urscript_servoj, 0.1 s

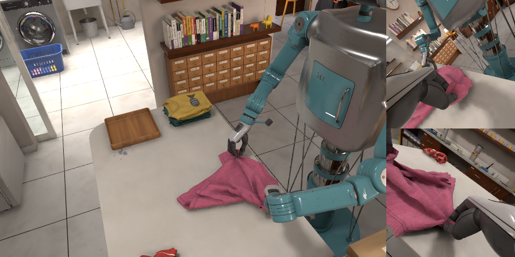R joints 14 27 -41 111 8 -66 47, 415 -109 29, -2 17 -98, 100 9 -1, 0, tips 16 43 122, 17 57 125, 4 52 123. L joints 44 26 -36 59 86 -92 -99, 454 194 51, -6 -14 -99, 35 92 -15, 0, tips 19 -46 121, 17 -58 125, 4 -50 122. Torso joints 373. Base. Camera 875 715 899, -24 -75 -61, -93 36 -7
servoj([0.2391, 0.4646, -0.7213, 1.9377, 0.1366, -1.1464, 0.8239]) # right
rq_move(255) # right
set_thumb([0.016, 0.043, 0.122]) # right
set_index([0.017, 0.057, 0.125]) # right
set_middle([0.004, 0.052, 0.123]) # right
servoj([0.7713, 0.4547, -0.6323, 1.0318, 1.5007, -1.6084, -1.7242]) # left
rq_move(255) # left
set_thumb([0.019, -0.046, 0.121]) # left
set_index([0.017, -0.058, 0.125]) # left
set_middle([0.004, -0.050, 0.122]) # left
set_torso([0.373])
set_base([0.000, 0.000, 0.0000])

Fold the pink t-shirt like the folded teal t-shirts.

servoj([0.2512, 0.5045, -0.7182, 1.9266, 0.1817, -1.1169, 0.7811]) # right
set_thumb([0.019, 0.064, 0.111]) # right
set_index([0.020, 0.039, 0.118]) # right
set_middle([0.004, 0.048, 0.120]) # right
servoj([0.8561, 0.3710, -0.6257, 0.7220, 1.5399, -1.6516, -1.9297]) # left
set_thumb([0.019, -0.066, 0.111]) # left
set_index([0.019, -0.038, 0.117]) # left
set_middle([0.005, -0.047, 0.121]) # left
